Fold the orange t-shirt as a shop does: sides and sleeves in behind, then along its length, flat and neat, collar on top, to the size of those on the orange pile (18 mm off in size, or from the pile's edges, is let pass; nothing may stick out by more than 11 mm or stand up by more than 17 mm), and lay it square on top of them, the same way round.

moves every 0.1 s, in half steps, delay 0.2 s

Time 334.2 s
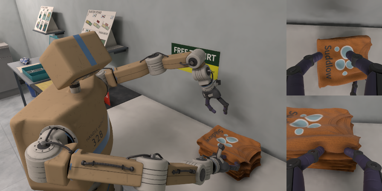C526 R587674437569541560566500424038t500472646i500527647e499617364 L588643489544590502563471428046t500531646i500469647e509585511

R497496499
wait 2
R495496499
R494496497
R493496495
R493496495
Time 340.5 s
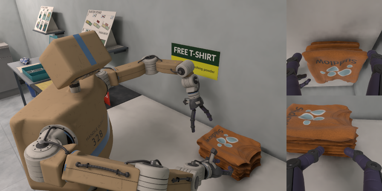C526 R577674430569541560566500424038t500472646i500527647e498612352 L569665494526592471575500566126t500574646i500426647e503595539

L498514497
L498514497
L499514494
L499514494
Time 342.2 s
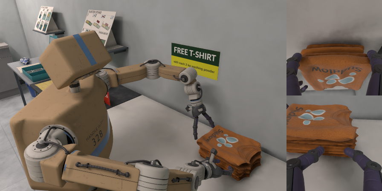C526 R577674430569541560566500424038t500472646i500527647e498612352 L572673490525592471575500566126t500574646i500426647e506600534

L503496489
L504496491
L504496491
L504498491
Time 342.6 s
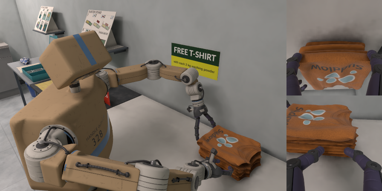C526 R577674430569541560566500424038t500472646i500527647e498612352 L573673488525592471575500566126t500574646i500426647e507600532

L502498492
L501498495
L501496495
L500496493
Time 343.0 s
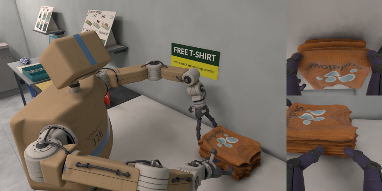C526 R577674430569541560566500424038t500472646i500527647e498612352 L575673486525592471575500566126t500574646i500426647e508600529

hold
L498498497
hold
hold
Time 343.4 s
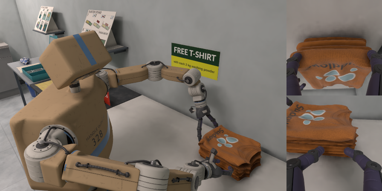C526 R577674430569541560566500424038t500472646i500527647e498612352 L576673486525592471575500566126t500574646i500426647e508600527

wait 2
L494498501
L492498502
L490498503
L491498505
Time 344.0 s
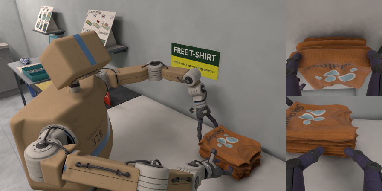C526 R577674430569541560566500424038t500472646i500527647e498612352 L576673486525592471575500566126t500574646i500426647e508600527

L491500505
L489498504
L490498506
L490496506
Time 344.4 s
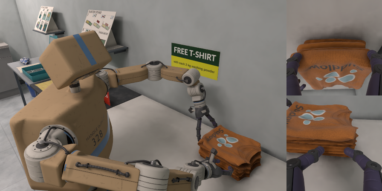C526 R577674430569541560566500424038t500472646i500527647e498612352 L575674487525592471575500566126t500574646i500426647e508600529

L490498506
L488496507
L488496507
L488496507
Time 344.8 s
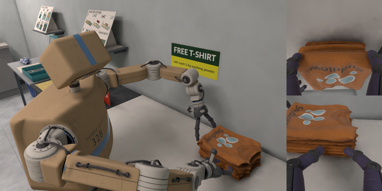C526 R577674430569540560566500424038t500472646i500527647e498612352 L573674488526592471575500566126t500574646i500426647e507600532

L488496507
L488496507
L488494507
L488494507
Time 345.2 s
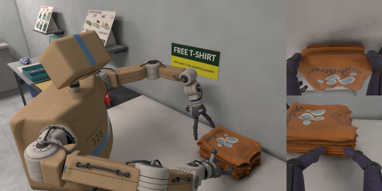C526 R577674430569541560566500424038t500472646i500527647e498612352 L572674490526592471575500566126t500574646i500426647e506600535

L488496507
hold
hold
L496496498
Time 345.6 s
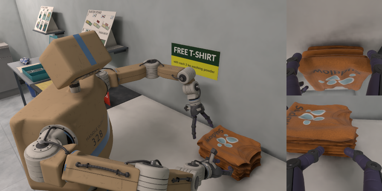C526 R577674430569541560566500424038t500472646i500527647e498612352 L570673492526592471575500566126t500574646i500426647e504600538

hold
L497494499
L497488499
L497482499
L498478497
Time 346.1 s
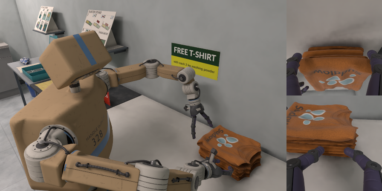C526 R577674430569541560566500424038t500472646i500527647e498612352 L570673492525592471575500566126t500574646i500426647e504600538

L498478497
L500478496
L502478496
L502480496
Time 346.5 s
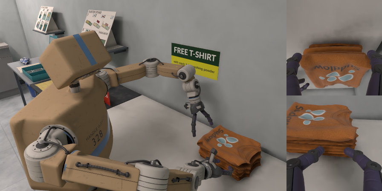C526 R577674430569541560566500424038t500472646i500527647e498612352 L570670492525592471575500566126t500574646i500426647e504598537

L503482494
L505482493
L507482489
L510482485
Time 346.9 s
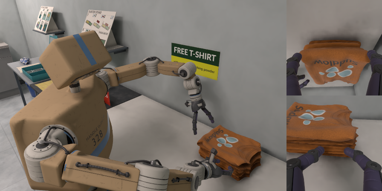C526 R577674430569541560566500424038t500472646i500527647e498612352 L571666491525592471575500566126t500574646i500426647e505596536

L513484483
L514486480
L515490482
L512496484
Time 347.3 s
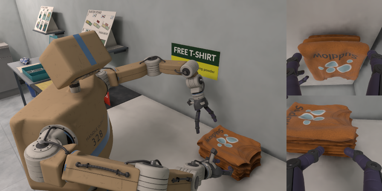C526 R577674430569541560566500424038t500472646i500527647e498612352 L574663489525592471575500566126t500574646i500426647e507594531

L510500485
L506506487
L506508490
L502510492
